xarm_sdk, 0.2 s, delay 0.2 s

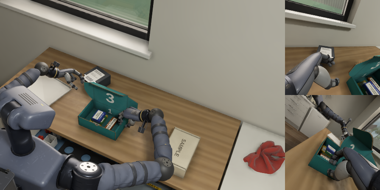R 576 -159 859, 5 33 -94, 9 94 34, 19, tips 15 30 124, 23 63 125, 6 64 125, -10 40 66, -21 39 60. L 697 170 902, -5 -74 -67, -100 7 0, 47, tips 15 -16 124, 23 -78 125, 6 -78 125, -10 -40 66, -21 -39 59. Base. Camera -457 -553 2160, 68 21 -70, 36 -93 8
right.set_servo_cartesian([575.5, -159.0, 858.6, 160.3, 1.1, 173.8])
right.set_gripper_position(165)
right.move_thumb(14.6, 30.1, 124.2)
right.move_index(23.2, 63.2, 124.9)
right.move_middle(6.3, 64.2, 125.2)
right.move_ring(-10.0, 40.2, 66.0)
right.move_little(-21.3, 39.1, 59.6)
left.set_servo_cartesian([697.5, 170.3, 902.5, -180.0, -47.8, -94.3])
left.set_gripper_position(413)
left.move_thumb(14.7, -16.1, 124.4)
left.move_index(23.4, -77.6, 125.4)
left.move_middle(6.3, -77.9, 125.0)
left.move_ring(-9.9, -40.1, 66.1)
left.move_little(-21.5, -38.7, 59.4)
base.move(0.0, 0.0, 0.0)

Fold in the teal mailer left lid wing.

right.set_servo_cartesian([575.2, -160.6, 838.7, 162.0, 0.0, 173.9])
right.set_gripper_position(179)
right.move_thumb(14.7, 30.0, 124.2)
right.move_index(23.0, 64.0, 124.7)
right.move_middle(5.6, 66.3, 129.0)
right.move_ring(-10.0, 40.2, 66.1)
right.move_little(-21.0, 39.1, 59.7)
left.set_servo_cartesian([710.6, 164.1, 903.4, -180.1, -47.8, -94.0])
left.set_gripper_position(418)
left.move_thumb(14.8, -15.9, 124.4)
left.move_index(23.4, -77.3, 125.4)
left.move_middle(6.3, -77.5, 124.9)
left.move_ring(-10.0, -40.2, 66.3)
left.move_little(-21.3, -38.6, 59.4)
